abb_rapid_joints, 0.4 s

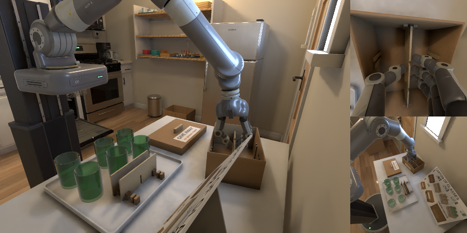R joints 3 57 18 83 -39 39 17, 739 98 76, 19 1 -98, 98 3 19, 12, tips 0 -19 176, 30 17 178, 0 16 178, -30 16 178. Torso joints 863. Base. Camera 729 -565 421, -30 88 -36, 94 33 1
MoveAbsJ [3.4,57.2,18.0,82.6,-38.5,38.7,16.6], vmax, fine, tool0;
g_MoveTo 12.0;
Set_thumb [0.0,-18.9,176.2];
Set_index [30.3,16.5,178.2];
Set_middle [0.0,16.3,178.3];
Set_ring [-30.3,16.2,178.0];
Set_torso [862.5];
Set_base [0.0,0.0,0.0];

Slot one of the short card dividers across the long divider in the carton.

MoveAbsJ [4.4,52.3,19.3,84.0,-37.7,42.9,13.8], vmax, fine, tool0;
g_MoveTo 9.3;
Set_thumb [0.0,-17.0,176.2];
Set_index [30.3,14.5,178.2];
Set_middle [0.0,15.3,178.3];
Set_ring [-30.3,15.2,178.0];
Set_base [0.1,0.0,0.0];
